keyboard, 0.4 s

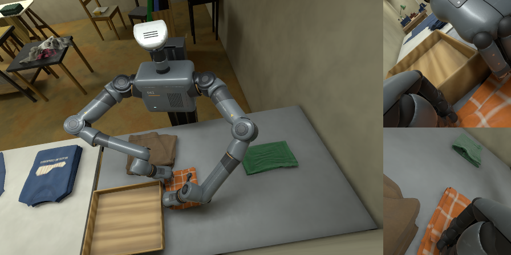R -239 957 328, -8 100 0, 100 8 5, 0, tips 16 44 121, 24 53 125, 6 52 124, -13 53 121. L -203 957 196, -9 100 -2, 99 9 7, 0, tips 15 -47 121, 24 -52 125, 6 -53 124, -13 -53 121. Base. Camera 999, -9 82 56, 99 10 0

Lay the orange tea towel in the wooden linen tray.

R> d19 r15 w1 q1 z47 thumb -1 -29 3 index 2 25 1 middle 0 24 1 ring -2 20 0 L> d15 r16 s1 q1 l1 z47 thumb -3 47 9 index 3 -34 4 middle 0 -27 3 ring -1 -18 -1
